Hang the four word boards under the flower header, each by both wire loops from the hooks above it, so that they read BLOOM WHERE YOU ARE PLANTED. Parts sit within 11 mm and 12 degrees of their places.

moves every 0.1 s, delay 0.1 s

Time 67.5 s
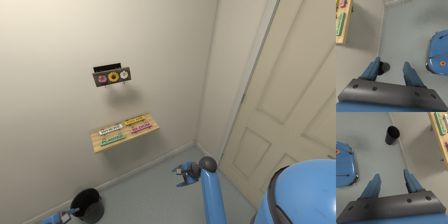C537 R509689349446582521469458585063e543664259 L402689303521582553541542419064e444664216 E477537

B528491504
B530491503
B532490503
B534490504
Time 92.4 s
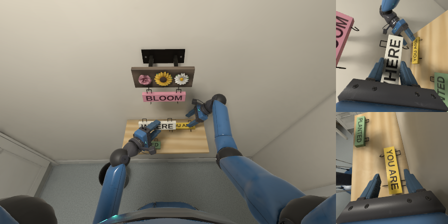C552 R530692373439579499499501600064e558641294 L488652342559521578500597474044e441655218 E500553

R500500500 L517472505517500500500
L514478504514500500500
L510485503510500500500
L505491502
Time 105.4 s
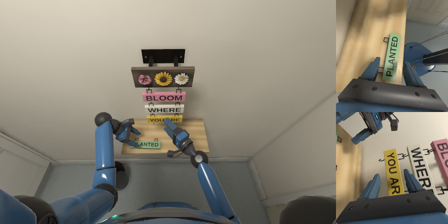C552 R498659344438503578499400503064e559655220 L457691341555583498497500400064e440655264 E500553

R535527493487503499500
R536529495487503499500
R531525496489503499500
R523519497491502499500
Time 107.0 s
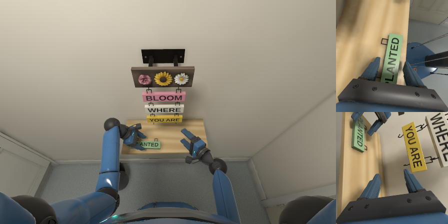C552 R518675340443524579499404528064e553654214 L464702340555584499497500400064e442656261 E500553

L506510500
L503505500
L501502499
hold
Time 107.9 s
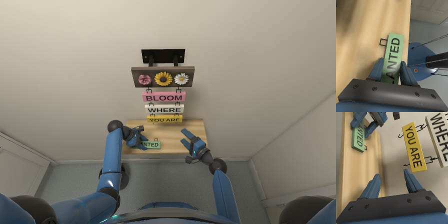C552 R518675340443524579499404528064e553654214 L466706340555584498497500400044e442656261 E500553

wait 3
L500500500
hold
hold
R505500500497500499500 L497489500501500500500
R511502500493501499500 L495480500503500500500
R518503499489503499500 L496479499508500500500
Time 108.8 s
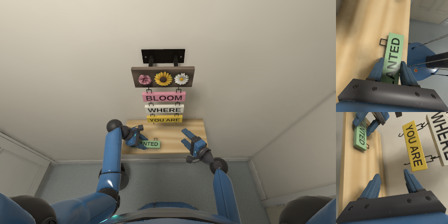C552 R520676340444528578498405533064e552654214 L465702340555584500497502400044e442656260 E500553

R523504499486503499500 L498481498514500500500
R525504499484503498500 L500485498517500500500
R526504498483504498500 L502489498517499500500
R526505498483504498500 L503491498518499499500
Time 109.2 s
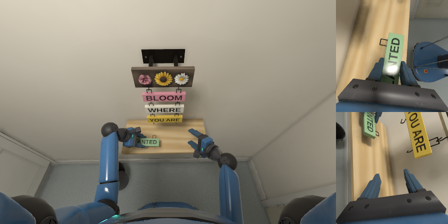C552 R530677339447544573498414551064e549655217 L465696339554582517497522403044e443657252 E500553

R526505499484504498500 L503492498518500499500
R525505499484504498500 L502493499518500500500
R525504498483504499500 L503494499518499500500
R526504498483503499500 L504494498518499500500
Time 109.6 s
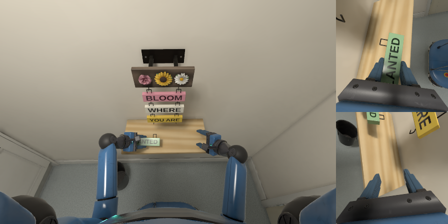C552 R541679339453562562500429571064e548656224 L466692339555574539498548412044e445658239 E500553

R526504497484503498500 L504493498518500500500
R525504497484503498500 L505493498518500500500
R523504498485503498500 L506494499518500499500
R518502498488503498500 L508494500518500499500
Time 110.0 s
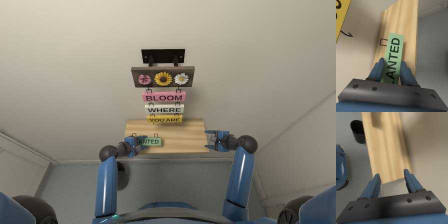C552 R552681337457577547503449586064e550658236 L468689338554561558498570428044e447657226 E500553

R513501499491502499500 L509493500518499500500
R507501499 L511493500518499500500
L514493501518500500500
L516493502518500499500
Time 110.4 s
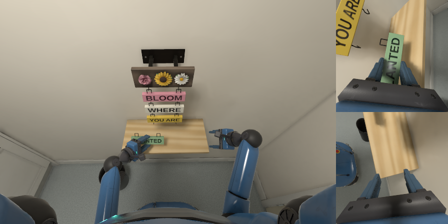C552 R557682337459582540504458591064e553658242 L473686338554540574499588453044e446654216 E500553

L518493503518500499500
L522493505518500500500
L525494507517500500500
L524495507515499500500
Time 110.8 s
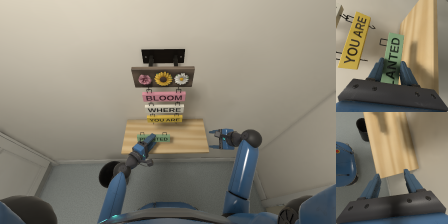C552 R557682337459582540504458591064e553658242 L481684340554521581500597475044e443654214 E500553

L523496507512499500500
L522496507511500500500
L521496506510501500500
L519497506509500500500
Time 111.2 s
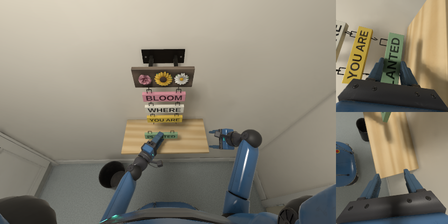C552 R557682337459582540504458591064e553658242 L491682343553506584500600493044e439655220 E500553

L513498504506500500500
hold
hold
hold
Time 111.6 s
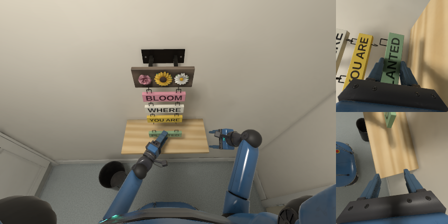C552 R557682337459582540504458591064e553658242 L496682345553500584500600500044e438656224 E500553

hold
hold
L499493503
L499487505
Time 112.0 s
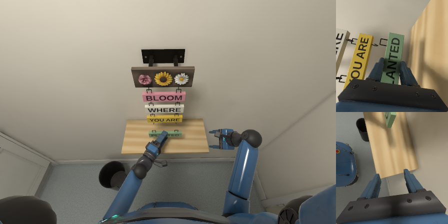C552 R557682337459582540504458591064e553658242 L496681345554500584500600500044e438656224 E500553

L500484507
L499485508500499499500
L499490510
L500495510500500500500
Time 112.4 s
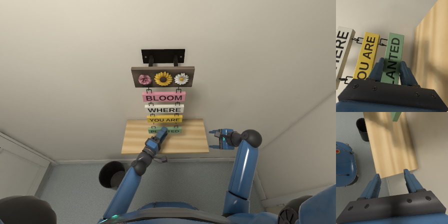C552 R557682337459582540504458591064e553658242 L495675348553500585501600500044e439656225 E500553

L500499509
L499502508
L500503507
L500504506
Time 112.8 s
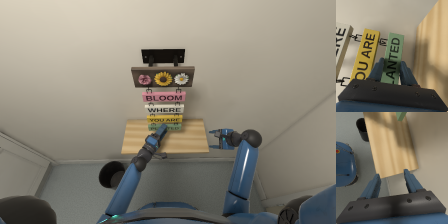C552 R557682337459582540504458591064e553658242 L495675352553500585500600500044e440657228 E500553

L500505503
L500506501
hold
hold
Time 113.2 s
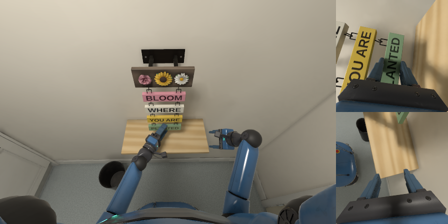C552 R557682337459582540504458591064e553658242 L495678353553500585500600500044e441657230 E500553

hold
hold
hold
L500500500500500500520
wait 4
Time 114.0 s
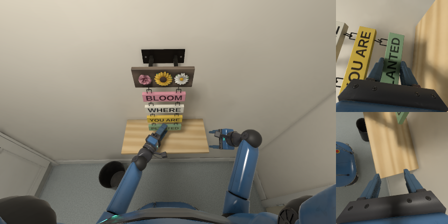C552 R557682337459582540504458591064e553658242 L495678354553500585500600500052e441657230 E500553

hold
L499500494
L497500484
L490499475498500500500
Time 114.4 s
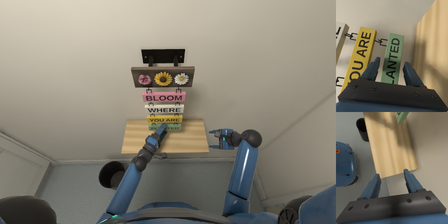C552 R557682337459582540504458591064e553658242 L495678350553500585500600500064e440657227 E500553

L480498470494499500500
L471497472492499500500
L467497478490499500500
L466498482489499500500
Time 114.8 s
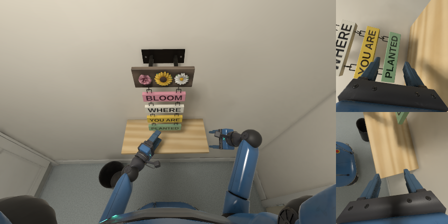C552 R557682337459582540504458591064e553658243 L485677340552508585500600490064e439654216 E500553

L461498482487498500500
L456497479485498501500
L460498480487498501500
L471499485490498500500
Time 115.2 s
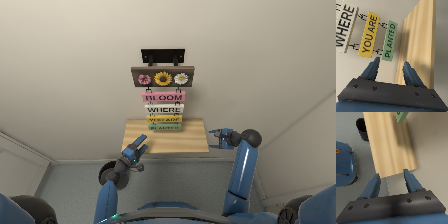C552 R557682337459582540504458591064e553658242 L466676330550527582500595469064e452649204 E500553

L485499493
L495499499498500500500
hold
hold
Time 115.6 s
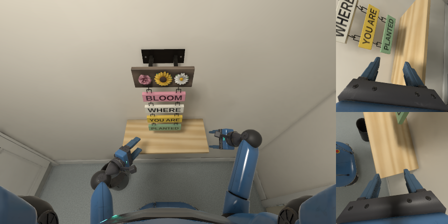C552 R557682337459582540504458591064e553658242 L462676328549532581500593463064e456649204 E500553

hold
hold
hold
hold
L500500500
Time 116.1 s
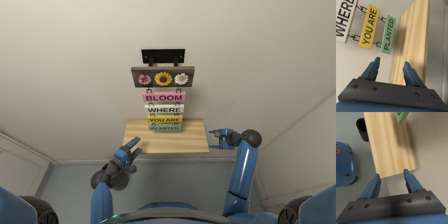C552 R557682337459582540504458591064e553658242 L462676328549532581500593464064e456649204 E500553

hold
hold
hold
hold
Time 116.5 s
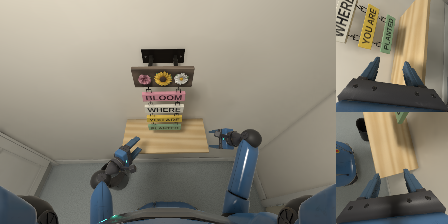C552 R557682337459582540504458591064e553658242 L462676328549532581500593464064e456649204 E500553

hold
hold
hold
hold
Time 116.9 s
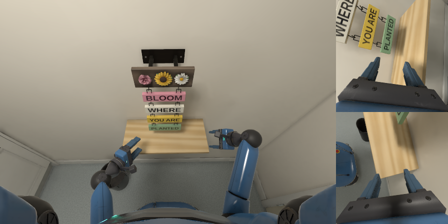C552 R557682337459582540504458591064e553658242 L462676328549532581500593464064e456649204 E500553

done
